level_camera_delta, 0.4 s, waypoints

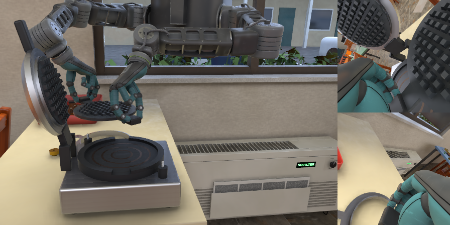R -271 246 947, 4 100 -6, 73 1 68, 28, tips 16 25 124, 24 67 125, 6 67 125, -10 43 56. L -92 242 750, 29 90 -32, 74 0 68, 28, tips 15 -24 124, 24 -66 125, 6 -66 125, -10 -43 56. Base. Camera 1261, 1 29 96, 100 -2 0

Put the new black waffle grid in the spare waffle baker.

R563466449500533500485t504533487i498483495m499483494r500500500 L501465408500532500485t502465487i498516494m499517493r500500500 B500500500
